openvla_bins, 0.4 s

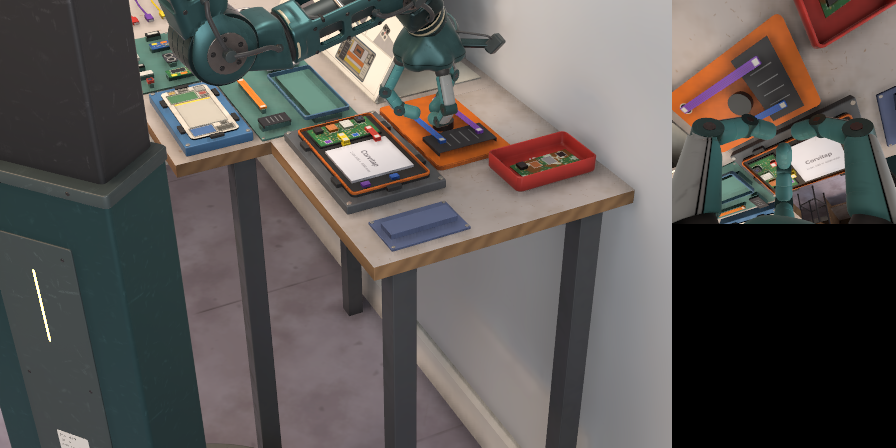R 133 -152 1616, 3 83 56, -59 47 -66, 20, tips 0 -19 136, 16 9 136, -16 9 136. Base. Camera 836, -4 -83 -56

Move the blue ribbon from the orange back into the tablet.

131 128 128 128 128 128 35 128 128 128 128 128 128 128 128 128 128 128 128
